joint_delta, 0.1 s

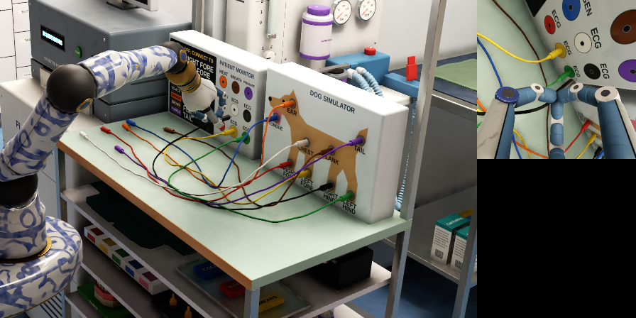R joints 83 38 99 105 -52 46 83, 586 -64 119, 64 8 -77, 49 -81 32, 3, tips 0 -9 134, 8 4 132, -9 6 134. Torso joints 369. Base. Camera -543 -1580 842, 57 72 -40, 80 -60 5

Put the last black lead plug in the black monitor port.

R438453420476487475581497t500502498i500500500m502498498 B500500500
